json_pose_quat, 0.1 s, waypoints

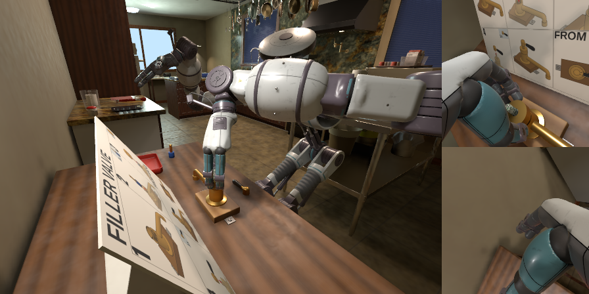R 751 -231 333, 62 69 -36, 54 -72 -44, 119, tips 21 -14 152, 30 130 154, 6 130 155. L 693 339 95, 0 -1 -100, -48 -88 1, 36, tips 22 -29 153, 34 -86 154, 8 -86 154. Camera 886 757 375, -41 -82 -39, -89 45 -1
{"right": {"position": [0.751, -0.231, 0.333], "rotation": [0.348, -0.814, -0.140, -0.443], "gripper": 0.119, "thumb": [0.021, -0.014, 0.152], "index": [0.030, 0.130, 0.154], "middle": [0.006, 0.130, 0.155]}, "left": {"position": [0.693, 0.339, 0.095], "rotation": [0.007, 0.969, -0.246, 0.001], "gripper": 0.036, "thumb": [0.022, -0.029, 0.153], "index": [0.034, -0.086, 0.154], "middle": [0.008, -0.086, 0.154]}}

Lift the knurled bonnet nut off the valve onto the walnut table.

{"right": {"position": [0.752, -0.230, 0.333], "rotation": [0.350, -0.813, -0.144, -0.443]}, "left": {"position": [0.693, 0.339, 0.100], "rotation": [-0.003, 0.991, -0.130, -0.002], "gripper": 0.021, "thumb": [0.024, -0.046, 0.150], "index": [0.033, -0.078, 0.153], "middle": [0.008, -0.080, 0.152]}}
